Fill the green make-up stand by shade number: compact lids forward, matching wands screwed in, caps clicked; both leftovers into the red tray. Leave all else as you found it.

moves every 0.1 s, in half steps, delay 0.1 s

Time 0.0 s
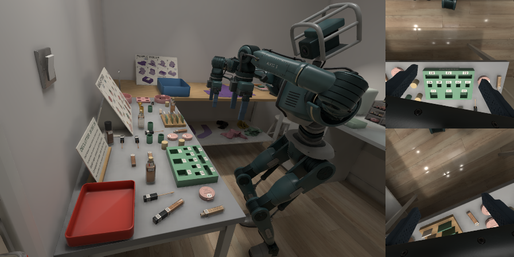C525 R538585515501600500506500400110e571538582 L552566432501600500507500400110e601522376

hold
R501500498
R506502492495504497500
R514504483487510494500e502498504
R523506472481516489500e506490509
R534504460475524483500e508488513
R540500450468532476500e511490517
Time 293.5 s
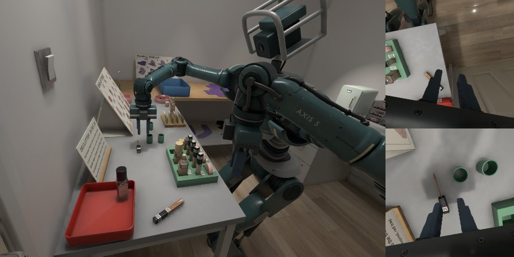C525 R460608457500600501598500519027e494540523 L533570350501600500485500401028e591542310

B469497440
B473497447
B480498460
B489499479
hold
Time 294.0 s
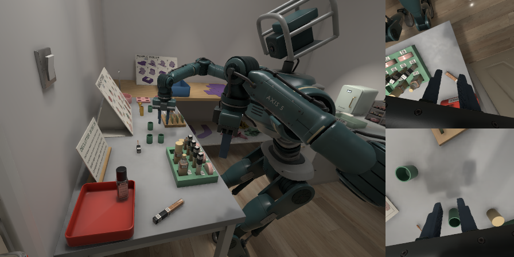C525 R476608483500600500600500502027e521540542 L530570365501600500468500405028e580542316

hold
hold
hold
hold
hold
R501496520500508500523
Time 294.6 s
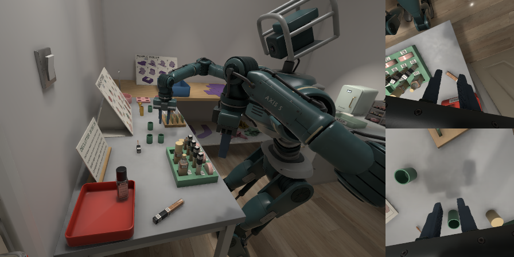C525 R476608483500600500600500503027e521540541 L530570365501600500469500405028e580542316

R503492543500520500500
R503488572500532500500
R506484593500542500500
R505482604500548500500e547490563
R507482605500548500500e551492560
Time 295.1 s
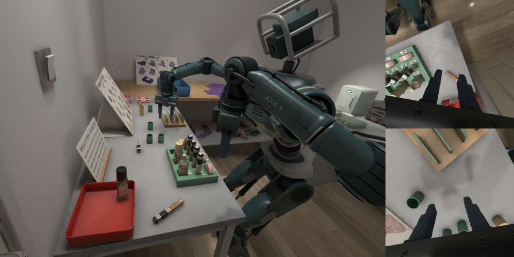C525 R476605500500600500597500476050e530538555 L530570365501600500469500405028e580543316

R507482605500548500500e552498556
R506482607500550500500e550496548
R504482606500550500500
R505482604500548500500
R507482605501548498500
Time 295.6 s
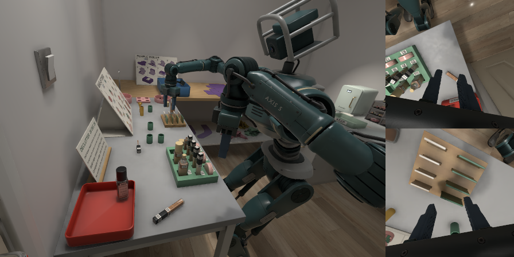C525 R478600529500600500576500435050e544538568 L530570365501600500469500405028e580543316

R507482605501548498500
R505482604500548500500e535498523
R505482604500548500500e533496519
R505484604500548500500
R506492600500544500500
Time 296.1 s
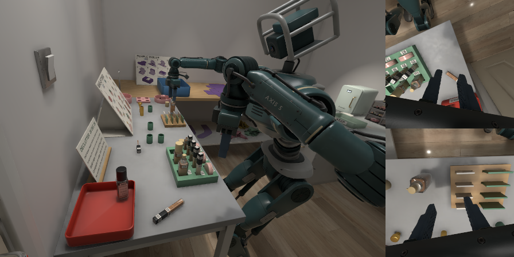C525 R479595557501600500539499408050e553539574 L530570365501600500468500405028e580542316

R504508570503532499500
R501524534503516499500
R499522512
R499508504500502500500
R500500500
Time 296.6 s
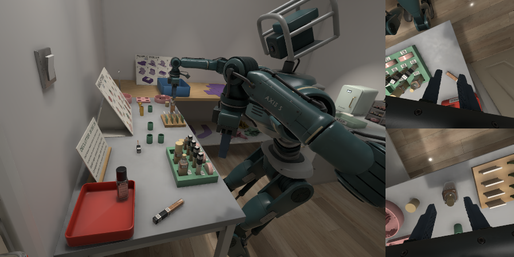C525 R480598571501600500520500402050e554540575 L530570365501600500469500405028e580542316

hold
hold
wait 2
R498500499
hold
hold
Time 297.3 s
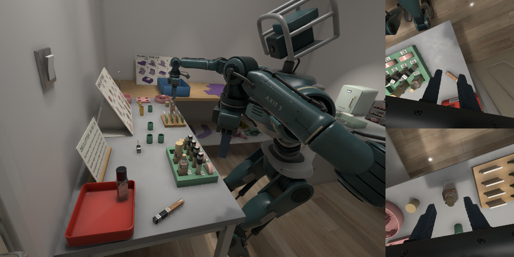C525 R479598570501600500520500402050e554540575 L530570365501600500468500405028e580542316

hold
R499508497500502500500
R499518497
R498528499500502500500
R500534500
R500538500
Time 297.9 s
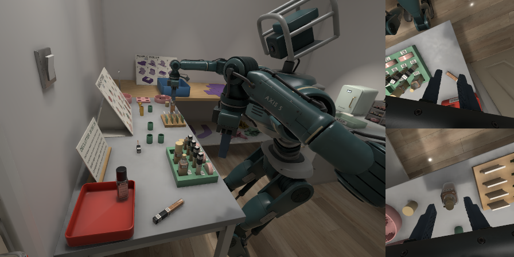C525 R479603570501600500518500402050e554542575 L530570365501600500468500405028e580542316

R502540501
R500540500
R500536500e497502498
R500524500
R500512500
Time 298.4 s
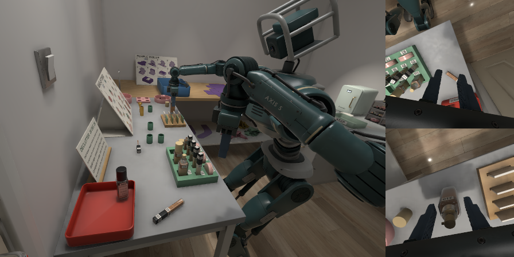C525 R480613570501600500518500402050e553544575 L530570365501600500469500405028e580543316

hold
hold
R500500500500500500478
hold
hold
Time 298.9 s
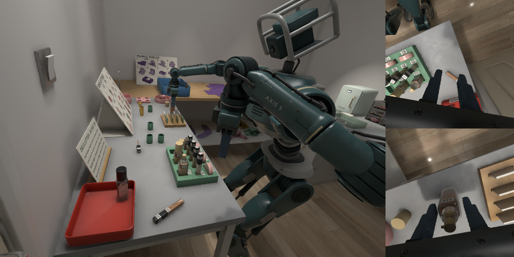C525 R480614570501600500518500402037e553544575 L530570365501600500469500405028e580543316

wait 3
R500500500500500500493
hold
hold
R500500500500500500504
hold
hold
R500490500
R500478500
R498460499
R500450500
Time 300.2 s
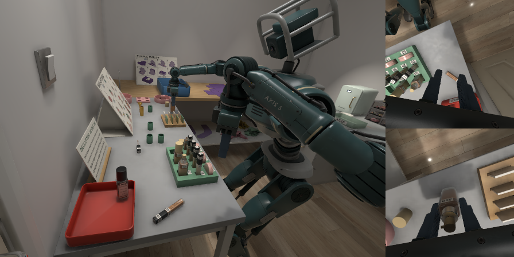C525 R480611570501600500518500402034e553543575 L530570365501600500469500405028e580543316

R500456500
R500470500
R500486500
hold
hold
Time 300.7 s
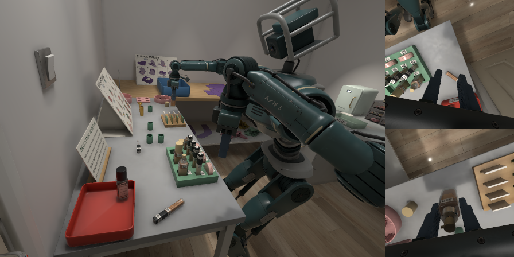C525 R479602570501600500518500402034e554541575 L530570365501600500469500405028e580543316

R501482488500496500500
R502468472500490500500
R505470438502478501500
R509484407500466500500
R510492391500462500500e487486491
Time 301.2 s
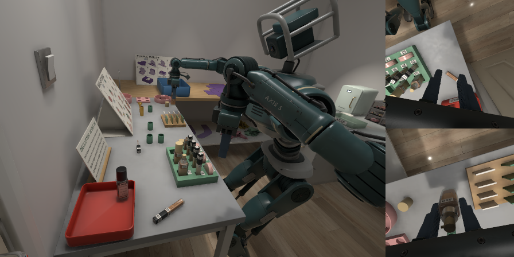C525 R480597560500600501530501405034e554540575 L530570365501600500469500405028e580543316

R511496387498460499500
R511496387498460499500
R511496387498460499500
R511496387500460500500
R511496387500460500500e457484467
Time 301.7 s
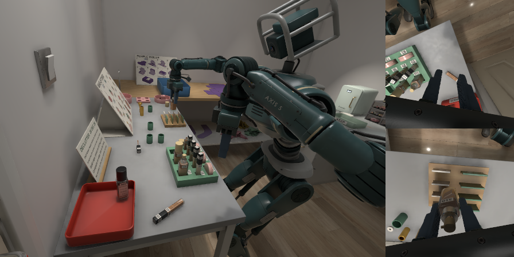C525 R484596527501600501566500425034e545537569 L530570365501600500468500405028e580542316

R511496390500460500500e453480459
R509496389498460499500
R511498387498460499500
R511496387499460502500
R512496388499460502500e450488438
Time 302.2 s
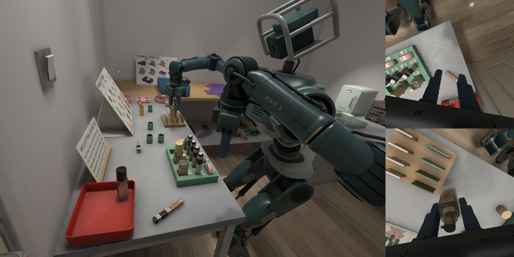C525 R487595496500600501589500455034e532534556 L530570365501600500469500405028e580543316

R511496390498460499500e452486432
R509496389500460500500e451492422
R511496387500460500500e454496417
R509496389500460500500e462494417
R509496389497460501500
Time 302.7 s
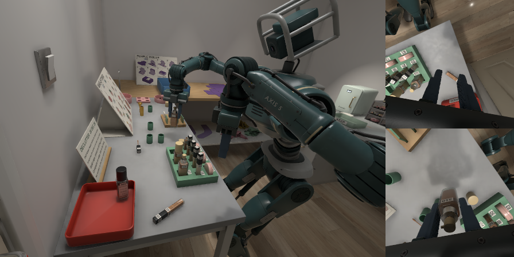C525 R490594469501600500599499487034e519532534 L530571365501600500469500405028e580542316

R511496390499462502500
R511500390500462500500
R511514394500462500500e482510404
R509530407497466501500e489514416
R504542443499480502500
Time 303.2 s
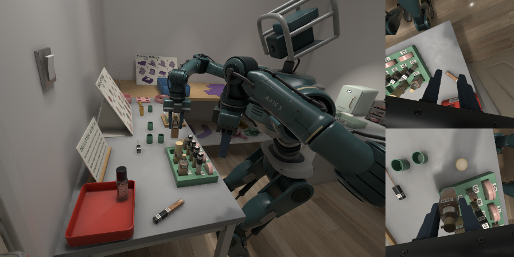C525 R493597437501600500597499526034e513534509 L530571365501600500469500405028e580542316

R502544479
R499528497
R499510502
R500500500500498500500
hold
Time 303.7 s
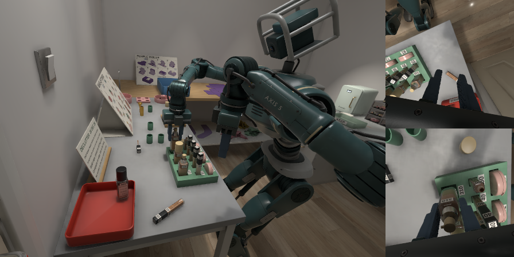C525 R493603434500600500596500529034e513537506 L530570365501600500468500405028e580543316

hold
R500500500
R500504500
R500508500
R502510501
R502510501
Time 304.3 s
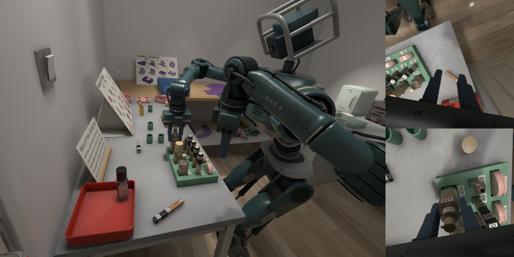C525 R493605434500600500596500529034e513538506 L530570365501600500469500405028e580543316

R500510500
R500510500
R500510500
R500510500
R500510500500502500500
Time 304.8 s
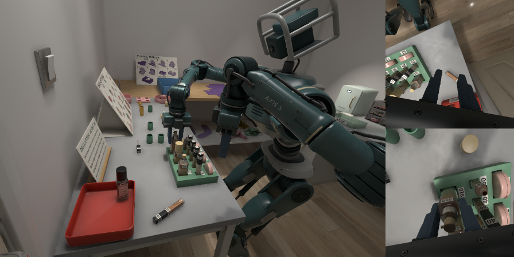C525 R494608434500600500596500529034e513540506 L530570365501600500469500405028e580543316

R500510500
R500510500
R500510500
R500510500
R500510500
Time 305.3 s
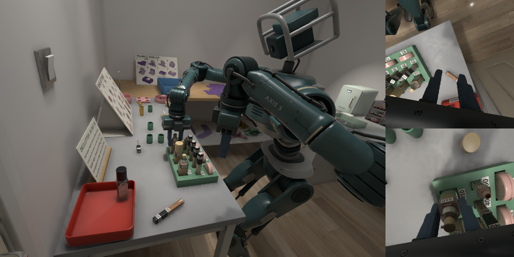C525 R494611434501600500596500528034e512542506 L530570365501600500469500405028e580543316

hold
hold
hold
R500500500500500500512
hold
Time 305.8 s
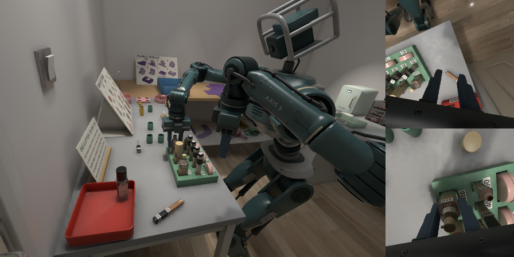C525 R494611434501600500596500528034e512542506 L530570365501600500469500405028e580543316

hold
hold
R500488500
R500468500
R498446511499502502500
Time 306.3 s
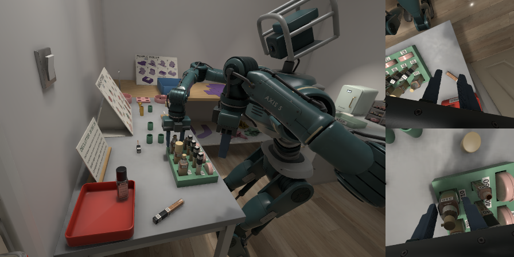C525 R493607434500600500596500528046e512541506 L530570365501600500469500405028e580543316

R497428529497510501500e507454536
R491438557496520502500
R486474587494532506500
R482502606493538507500
R482510610493540507500
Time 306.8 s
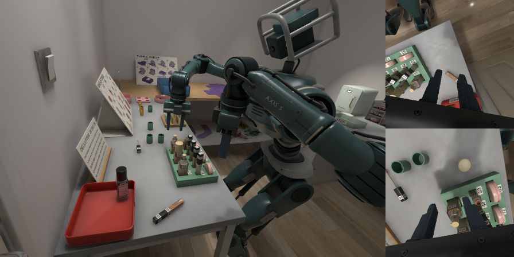C525 R490598452496600496600505507046e516534526 L530571365501600500469500405028e580543316

R483508609494540506500e536502601
R482508610494540506500e544502599
R482508610493540507500e550504594
R482508610493540507500
R482508610494540506500
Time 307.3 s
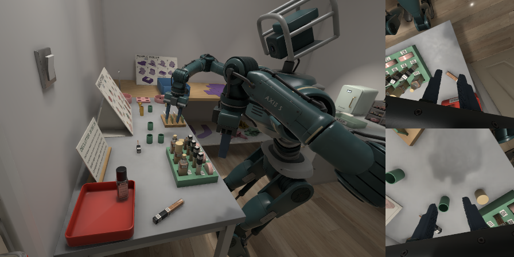C525 R485600482487599492594510469046e528535552 L530570365501600500469500405028e580543316

R482508610494540506500
R482508610493540507500
R482508610493540507500e565512560
R482508610493538507500e562508548
R481506612493540507500
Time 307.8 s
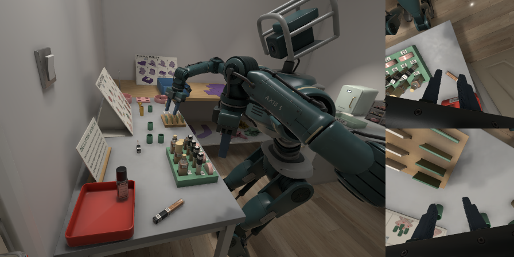C525 R479602515477597492573512433046e545539570 L530571365501600500469500405028e580543316

R482506613493540507500
R482506613493540507500
R483508611494540506500
R482508610496540507500
R482508610494540508500e533506515
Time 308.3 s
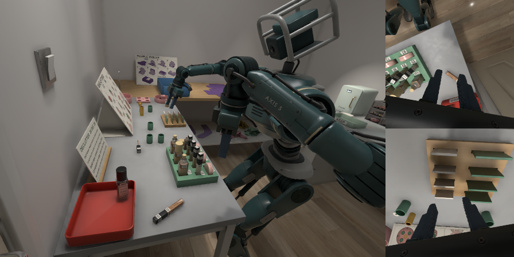C525 R474604546468595497542511410046e559544578 L530570365501600500469500405028e580543316

R482508613493540507500e533500512
R482508613493540507500
R482506613493540507500
R483506611493540507500
R484508614494540508500
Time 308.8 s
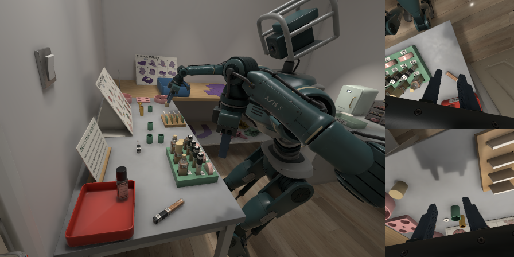C525 R470606573463593502509506401046e565545580 L530570365501600500469500405028e580543316

R482508613494540508500
R483510611493540507500
R488518590494532506500
R492532555498518503500
R494530523501508503500
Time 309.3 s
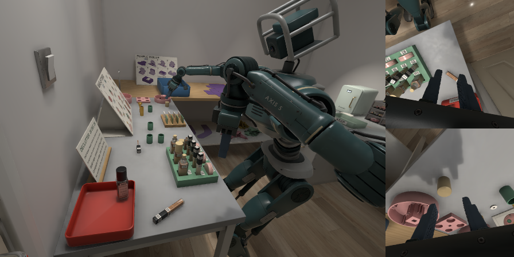C525 R466611599460591509479500402046e561548579 L530570365501600500468500405028e580543316

R498516506
hold
hold
hold
R499508497
R499516494
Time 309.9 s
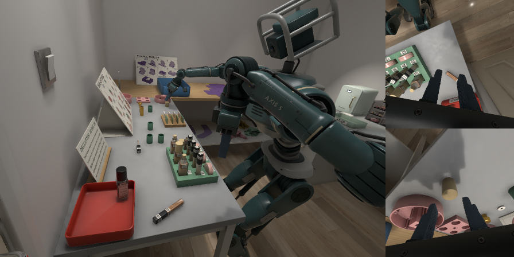C525 R466613599459591510477501403046e561548579 L530570365501600500469500405028e580543316

R499526494498500499500e494500498
R499530497e491500496
R500532500
R502532501
R500522500
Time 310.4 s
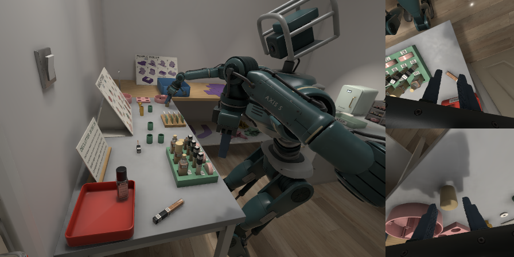C525 R466620599460591510477500403046e559550578 L530570365501600500468500405028e580542316

R500510500
R500504500
hold
hold
R500500500500500500476
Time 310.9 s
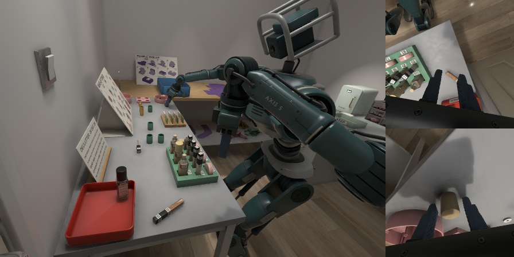C525 R466623599459591509477500403046e559550578 L530570365501600500469500405028e580542316

hold
hold
hold
hold
hold
R500480500
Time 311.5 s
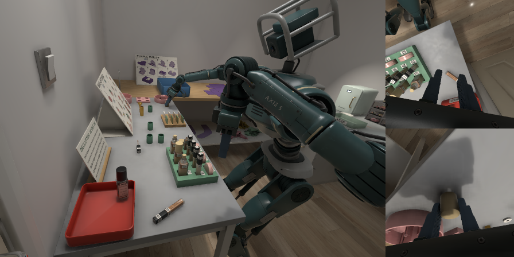C525 R466623599459591509477500403030e559550578 L530570365501600500469500405028e580542316

R502458494
R505446467500492500500
R509448436500482500500
R512462410500476500500
R514476396500472500500
